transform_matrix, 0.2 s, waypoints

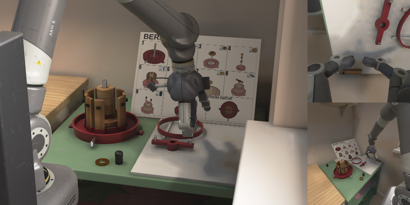R 461 -306 107, 5 -13 -99, 100 2 5, 16, tips 0 -21 158, 30 125 157, 0 19 160, -30 125 157. Base. Camera -818 -510 683, 91 22 -36, 24 -97 1
matrix: -0.013 0.998 0.054 0.461 0.991 0.020 -0.133 -0.306 -0.134 0.052 -0.990 0.107; gripper: 0.016; thumb: 0.000 -0.021 0.158; index: 0.030 0.125 0.157; middle: 0.000 0.019 0.160; ring: -0.030 0.125 0.157
base: 0.000 0.000 0.000

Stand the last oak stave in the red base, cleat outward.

matrix: -0.011 0.998 0.055 0.444 0.990 0.019 -0.139 -0.354 -0.139 0.053 -0.989 0.091; thumb: 0.000 -0.021 0.157; index: 0.030 0.125 0.156
